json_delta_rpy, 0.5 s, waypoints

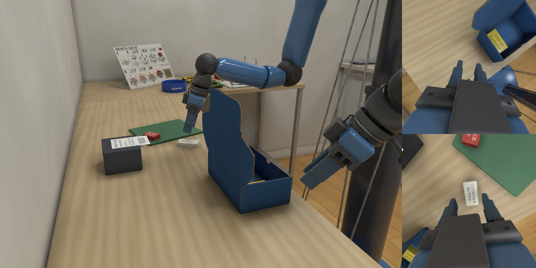R 518 -320 78, 22 -16 -96, -61 -79 -1, 59. L 539 242 150, 34 -48 -81, -82 -58 0, 30. Base. Camera 969 592 432, -45 -82 -35, -88 48 -1

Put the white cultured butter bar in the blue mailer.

{"right": {"position": {"x": 2.9, "y": -10.0, "z": -5.6}, "rotation": {"roll": 0.3, "pitch": 1.1, "yaw": -2.9}}, "left": {"position": {"x": -0.9, "y": 0.4, "z": 0.3}}, "base": {"forward": 0.1, "left": -0.1, "turn_left": 0.0}}
